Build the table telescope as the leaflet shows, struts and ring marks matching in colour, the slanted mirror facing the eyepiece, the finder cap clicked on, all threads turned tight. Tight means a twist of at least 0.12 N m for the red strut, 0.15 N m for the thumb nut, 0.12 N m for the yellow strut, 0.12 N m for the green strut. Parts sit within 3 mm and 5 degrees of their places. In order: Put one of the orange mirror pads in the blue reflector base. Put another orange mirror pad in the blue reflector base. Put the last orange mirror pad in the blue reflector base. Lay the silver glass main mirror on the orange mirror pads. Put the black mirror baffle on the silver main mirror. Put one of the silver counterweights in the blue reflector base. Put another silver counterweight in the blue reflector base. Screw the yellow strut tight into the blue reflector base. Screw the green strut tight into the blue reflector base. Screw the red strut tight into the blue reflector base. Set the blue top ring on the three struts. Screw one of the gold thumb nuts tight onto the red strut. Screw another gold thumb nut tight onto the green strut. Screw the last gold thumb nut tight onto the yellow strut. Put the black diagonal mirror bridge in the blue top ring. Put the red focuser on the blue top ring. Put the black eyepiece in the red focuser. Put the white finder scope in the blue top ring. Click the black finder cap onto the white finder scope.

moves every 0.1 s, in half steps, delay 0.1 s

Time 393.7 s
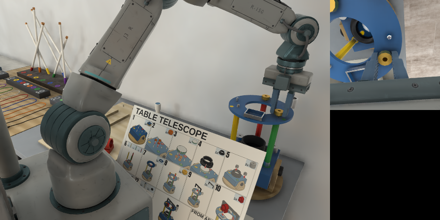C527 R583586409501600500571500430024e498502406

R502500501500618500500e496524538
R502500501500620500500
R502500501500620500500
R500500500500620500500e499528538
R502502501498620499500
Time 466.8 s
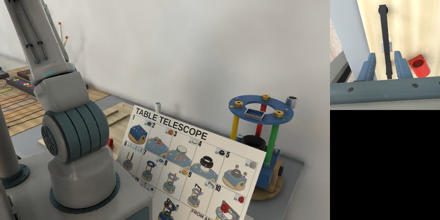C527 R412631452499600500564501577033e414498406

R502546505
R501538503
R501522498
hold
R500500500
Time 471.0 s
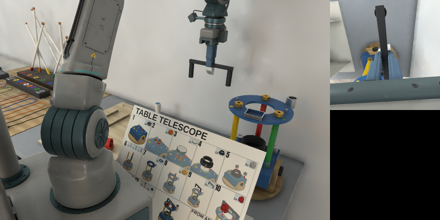C527 R542567464500600501555499584011e470496415

R598492449500496500500
R590492438e555518497
R581494429501498498500e550514490
R568498416e540504480
R553500406500498500500
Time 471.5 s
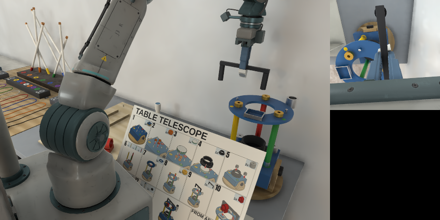C527 R567565449500600501553500585011e487501415

R532502404
R514506411
R503512432
R498514456
R498512483
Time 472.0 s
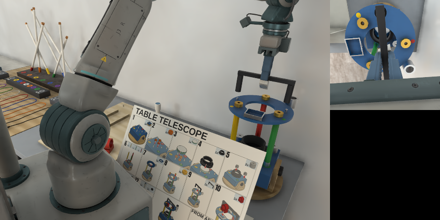C527 R575566427500600501552499585011e490498406

hold
R500500500
hold
hold
R500502500
R497506501
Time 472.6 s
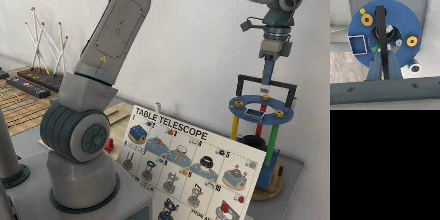C527 R575568424500600501552500585011e490497405

R497508501
R500506500
R500506500
R500508500
R498510499
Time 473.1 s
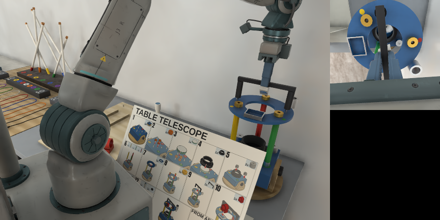C527 R575570424500600501552500585011e490497406

R500510500
R500510500
R500510500
R500510500
R500508500
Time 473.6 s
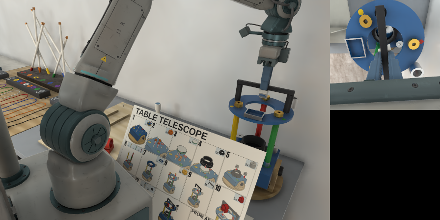C527 R575573424500600501552500585011e490498406

hold
R500502500
hold
hold
R501502498500500500540
R501502498500500500540
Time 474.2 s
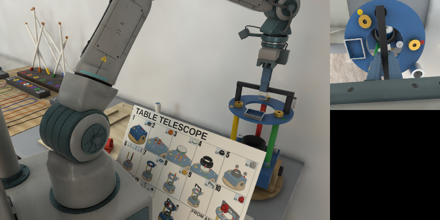C527 R575574424500600500552500585011e490498406

R500500500500500500536
hold
hold
hold
R500484500e496500503
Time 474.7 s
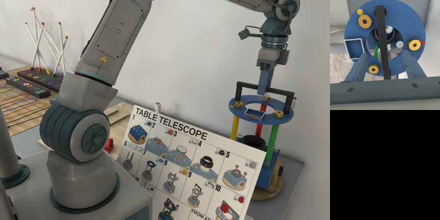C527 R575574424500600500552500585062e490498406

R500456500e495496497
R484448514e482488495
R454464537500498500500e462480496
R425492554500496500500e445476498
R408514556500494500500e436474494
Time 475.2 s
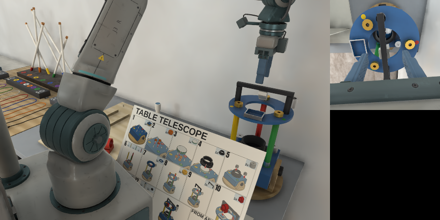C527 R571566428500600500552499586062e486495406

R403530549500492500500e437474488
R401538544500492500500e442476486
R400542541499492502500e447478484
R399542538499492502500e452482484
R402544537502492501500e456486484
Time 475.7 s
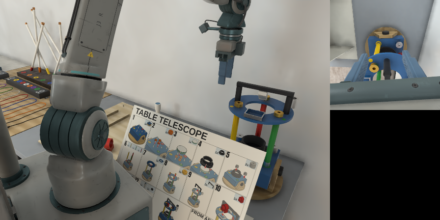C527 R545573441500600500546500589062e470489403

R401546535502492501500
R401548535500492500500
R401548535500492500500
R402550533500492500500
R401552530500492500500
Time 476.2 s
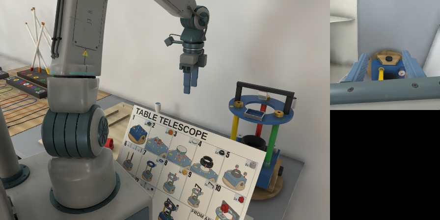C527 R519585450500600501540499592062e460486399

R402552528500492500500e468502510
R403552527500492500500e466506514
R401552526500492500500e468508518
R402554524501492503500e469510520
R401554521501492503500
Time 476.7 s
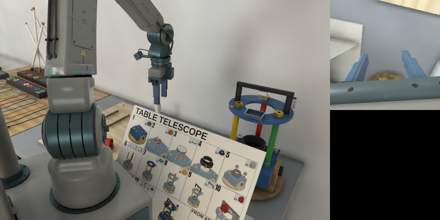C527 R493599458501600501533499595062e452487402

R402556519500492500500
R403558518500492500500
R403560513500492500500
R403560509502492501500
R404560502502492501500
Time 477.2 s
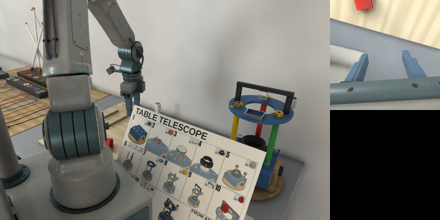C527 R467615463500600501526499597062e443491409

R409560494500492500500e455524526
R416560484500494500500e456524525
R433554472500494500500e468518518
R458540467e484510510
R478524473e494504504
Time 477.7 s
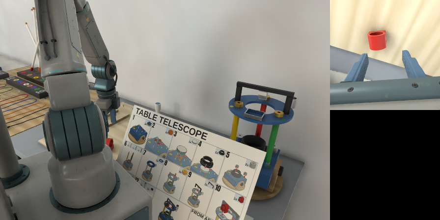C527 R444631461500600501519499598062e432497416

R491510486e499500502
hold
hold
hold
R501520503
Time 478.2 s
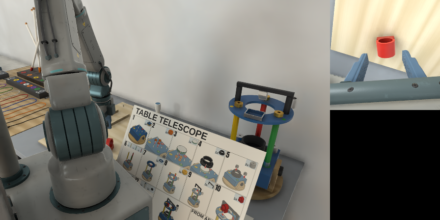C527 R442634457500600501519499598062e431498417

R503542504499500502500
R502554501
R502554501
R501548498
R500540500
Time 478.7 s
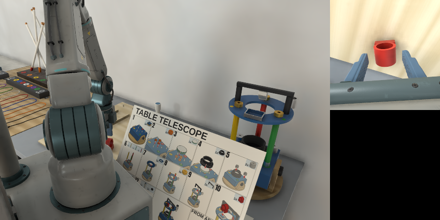C527 R442644458499600500519500598062e434504425

R500522500
hold
hold
R500500500500500500470
hold
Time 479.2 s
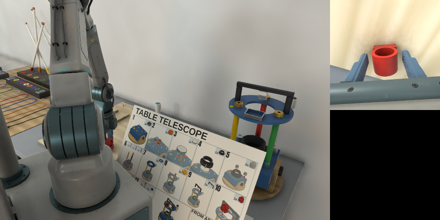C527 R442649458499600501519500598062e436507430

hold
hold
R500494500
R502472501
R505446503500504500500e480466456
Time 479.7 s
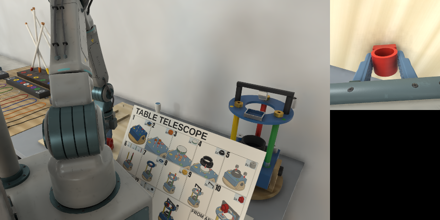C527 R442649458499600501519500598043e435507429

R510424503500514500500
R514418503500526500500
R521420502500534500500
R528426499500536500500
R533430497498538499500
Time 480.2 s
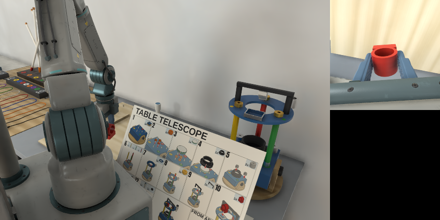C527 R445631458499600501535499594042e432497415

R537434494498538499500
R542438492501538498500e505474455
R546440490501538498500e509476457
R548444486500538500500e514478460
R552446486500538500500
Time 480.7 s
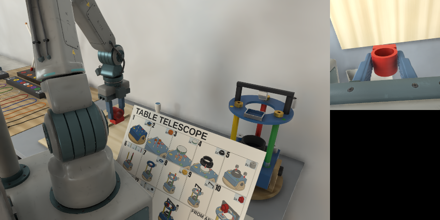C527 R455614457500600501565499576042e434489402

R555448485498538499500
R556450484498538499500
R557454482500538500500
R559456481500538500500
R562458480500538500500
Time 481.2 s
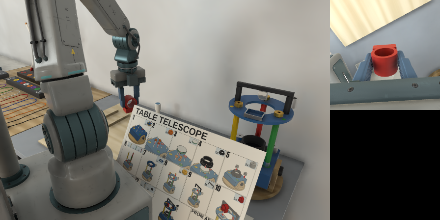C527 R470600452500600501587500549042e440484393

R562462480499538497500
R563464478499538497500
R563464478500538500500e513496484
R566466477500538500500
R564470477500538500500
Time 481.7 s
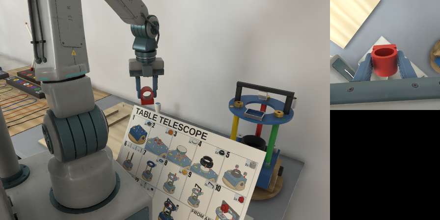C527 R486590447500600501599500516042e446481386

R565472475498538499500
R567472474500538500500
R566474476501538498500
R567474474501538498500
R567476474498538499500e501506528
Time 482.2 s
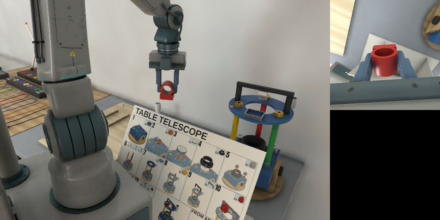C527 R504582440500600501598500481042e449481385

R570478473498536499500e500510538
R573480472500534500500e507512539
R578478466500532500500e517512538
R587478462500520500500e529514540
R595480459501508498500e542516542
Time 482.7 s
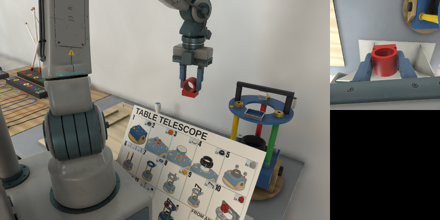C527 R523576432501600500587500450042e451484394

R602482456
R603484454
R600490450
R598496449
R589506449e570530529
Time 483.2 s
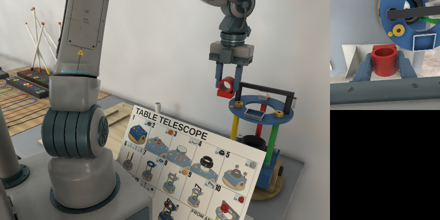C527 R548572421501600500585499447042e465488404

R577514452
R551524463
R524528474
R506520488
hold
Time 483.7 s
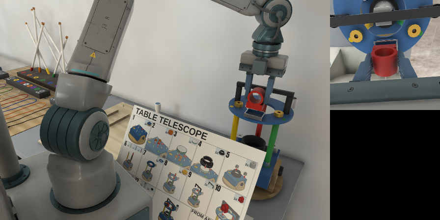C527 R565577410501600500585499447042e480494408

hold
hold
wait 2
R500502500
R500504500
R500508500500498500500
